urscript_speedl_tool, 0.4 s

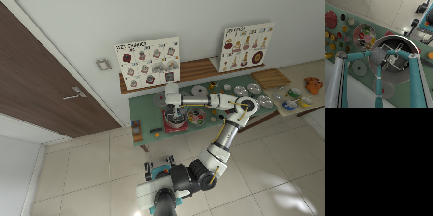R 152 777 414, 34 94 5, -93 34 -12, 52, tips 0 -29 199, 29 17 199, -29 18 199. Base. Camera 1015, 0 87 49, 100 0 0

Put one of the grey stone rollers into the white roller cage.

speedl(in_tool([-0.004, 0.030, 0.095, -0.03, 0.01, 0.00]), a=5)
rq_move(200)
set_thumb([0.000, -0.002, 0.003])
set_index([-0.003, -0.001, -0.002])
set_middle([0.001, -0.002, 0.000])
set_base([0.000, 0.000, 0.000])
